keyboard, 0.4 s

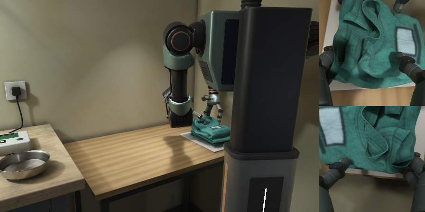R 317 426 1396, -2 94 -34, -50 29 82, 72, tips 0 -45 146, 12 44 146, -12 44 147. L 223 427 1343, 68 72 15, 49 -29 -82, 72, tips 0 46 145, 12 -44 147, -12 -44 147. Base. Camera 520, 0 24 97, 100 -1 0

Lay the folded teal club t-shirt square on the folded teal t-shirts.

R> a4 r1 w6 i3 j1 L> a4 r1 w6 i3 j1
